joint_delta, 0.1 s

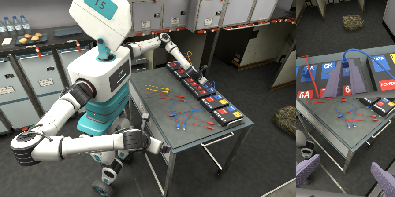R joints 128 72 -124 107 -46 67 120, 429 -228 1068, 6 62 -78, 99 -10 0, 128. L joints 97 63 -125 90 -145 58 102, 593 557 906, 54 54 -64, 71 -70 0, 15. Torso joints 384. Base. Camera 583 -691 1728, -29 71 -64, 92 38 1

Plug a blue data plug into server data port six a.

L498499501499499500502485
